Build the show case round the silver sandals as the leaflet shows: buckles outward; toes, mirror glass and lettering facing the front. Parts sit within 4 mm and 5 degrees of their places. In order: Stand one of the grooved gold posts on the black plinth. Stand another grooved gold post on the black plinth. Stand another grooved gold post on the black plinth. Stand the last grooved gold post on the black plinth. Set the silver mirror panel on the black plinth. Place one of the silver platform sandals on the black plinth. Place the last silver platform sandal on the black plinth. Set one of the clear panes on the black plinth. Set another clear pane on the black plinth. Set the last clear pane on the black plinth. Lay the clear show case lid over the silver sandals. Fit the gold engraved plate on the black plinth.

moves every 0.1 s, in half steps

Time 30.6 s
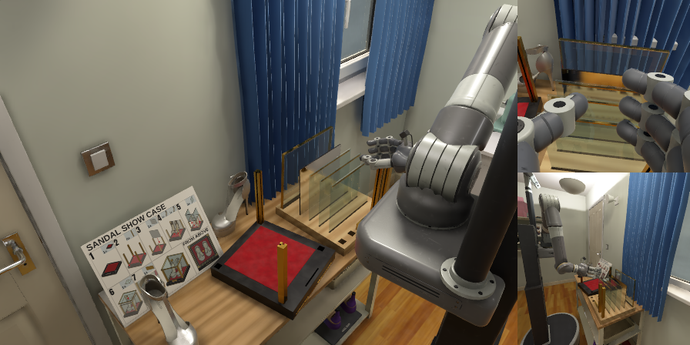C535 R592687539431528566568497573032t500471676i530527678m500526678r470526678e642569482

R599512525498506499500
R596520529498504499500
R593532530496504499500
R588542532496506501500
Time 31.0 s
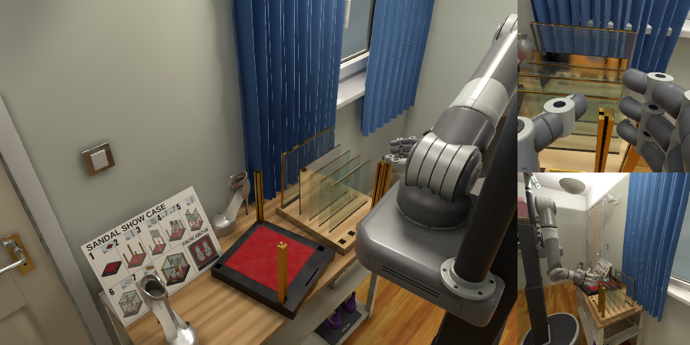C535 R614692546433530568571498571032t500471676i530527678m500526678r470526678e648574481

R578550531496508499500
R564554528496506499500
R545544523496504499500
R525526513
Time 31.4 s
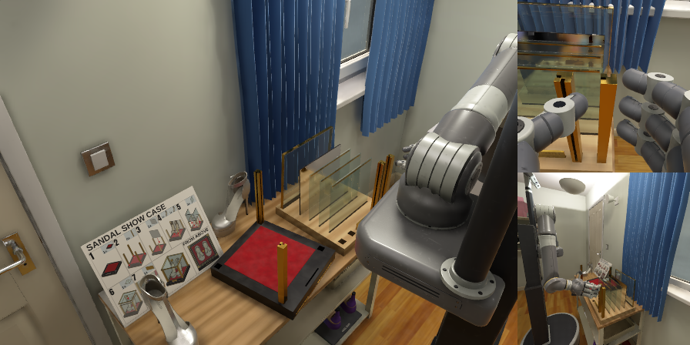C535 R626702551435532569573500569032t500471676i530527678m500526678r470526678e652585483

R511512506499504497500
hold
hold
R500500500500500500500
